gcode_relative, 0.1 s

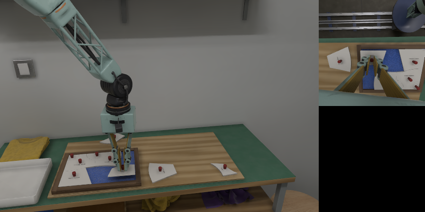R 442 -538 81, 0 0 -100, 16 99 0, 13. Base. Camera -422 -567 691, 91 -13 -39, -14 -99 -1

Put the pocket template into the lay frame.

G91 G1 X-0.1 Y0.1 Z-5.5 A0.0 B0.0 C0.0 S0.2
